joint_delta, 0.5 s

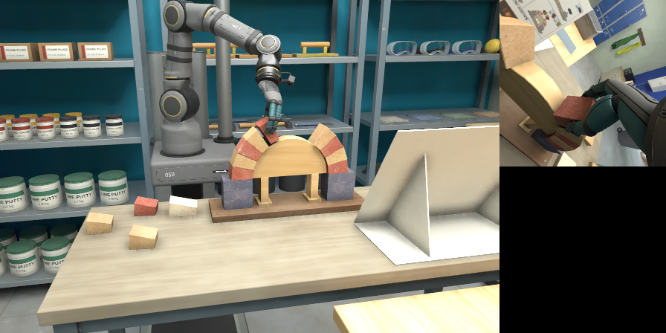R joints -62 -1 -15 115 -45 54 66, 389 215 224, 2 -23 -97, 100 2 1, 44, tips 12 11 104, 17 68 105, 4 68 106. Torso joints 583. Base. Camera 1329 -2 423, -94 17 -30, 18 98 -1

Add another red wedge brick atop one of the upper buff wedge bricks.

R503500499511494489506501t500499500i500501500m500501500 B500500500
